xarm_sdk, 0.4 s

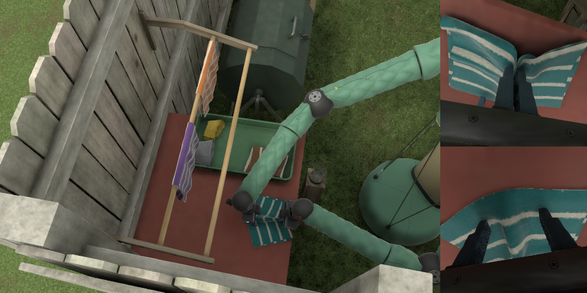R 978 -130 28, -20 14 -97, -53 -85 -2, 65. L 882 -66 43, 28 -20 -94, 52 85 -2, 4. Base. Camera 1178 288 1820, -10 -40 -91, -91 41 -8
right.set_servo_cartesian([978.3, -130.0, 28.2, -178.9, 14.1, -31.7])
right.set_gripper_position(506)
left.set_servo_cartesian([882.2, -66.2, 42.7, -178.7, 20.0, 148.8])
left.set_gripper_position(28)
base.move(0.0, 0.0, 0.0)

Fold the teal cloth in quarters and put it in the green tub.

right.set_servo_cartesian([978.8, -129.7, 26.2, -178.9, 14.1, -31.7])
left.set_servo_cartesian([887.0, -69.7, 68.1, -178.8, 20.0, 148.7])
left.set_gripper_position(8)
